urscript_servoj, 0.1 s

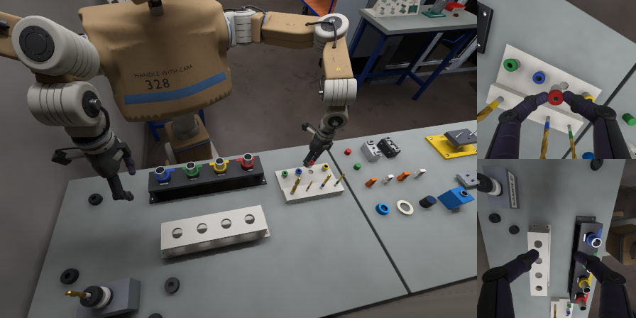R joints 135 16 -123 89 -74 43 -11, 416 -208 291, 0 0 -100, -97 23 0, 52, tips 0 -35 146, 0 34 146. L joints 103 39 -119 78 -71 13 54, 452 371 90, 1 0 -100, -25 97 0, 18, tips 0 17 146, 0 -18 146. Torso joints 547. Base. Camera 752 -91 738, -53 27 -81, 43 90 2
servoj([2.3624, 0.2876, -2.1429, 1.5476, -1.2919, 0.7468, -0.1906]) # right
rq_move(149) # right
set_thumb([0.000, -0.035, 0.146]) # right
set_index([0.000, 0.034, 0.146]) # right
servoj([1.8053, 0.6755, -2.0780, 1.3692, -1.2362, 0.2335, 0.9473]) # left
rq_move(218) # left
set_thumb([0.000, 0.017, 0.146]) # left
set_index([0.000, -0.018, 0.146]) # left
set_torso([0.547])
set_base([0.000, 0.000, 0.0000])

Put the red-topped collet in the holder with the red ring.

servoj([2.3605, 0.2885, -2.1428, 1.5486, -1.2904, 0.7444, -0.1893]) # right
servoj([1.8911, 0.6402, -2.0836, 1.4957, -1.2643, 0.2674, 0.8103]) # left
rq_move(250) # left
set_thumb([0.000, 0.006, 0.142]) # left
set_index([0.000, -0.002, 0.140]) # left
